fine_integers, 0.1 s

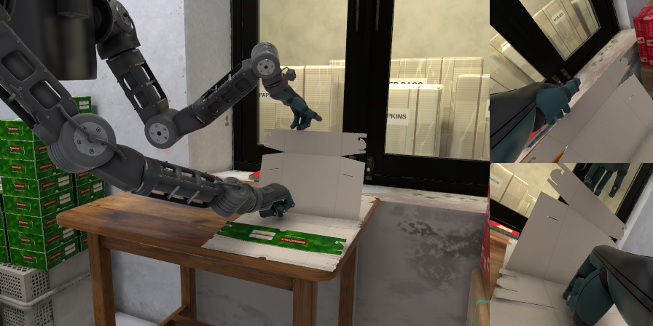R 519 255 14, 27 54 -80, 55 59 59, 0, tips 21 44 80, 19 45 123, 6 43 74, -10 40 66. L 541 332 225, 0 0 -100, -51 -86 0, 0, tips 64 -96 80, 23 -80 105, 5 -84 111, -13 -78 106. Camera 671 -836 383, -22 95 -20, 97 22 0
51939,25533,1373,9898,27367,9736,0,2123,4442,8031,1850,4480,12340,639,4334,7429,-1008,4036,6604,54123,33250,22486,-30296,8234,-56,0,6401,-9562,7982,2296,-8027,10495,475,-8385,11086,-1316,-7838,10579

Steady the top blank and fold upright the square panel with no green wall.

51579,25218,591,9964,27429,9577,0,2143,4448,8103,1968,3492,11833,660,4309,7426,-1006,4048,6601,52846,28924,23140,-30016,9304,61,0,6387,-9567,7973,2280,-8079,10533,477,-8319,11041,-1315,-7824,10575
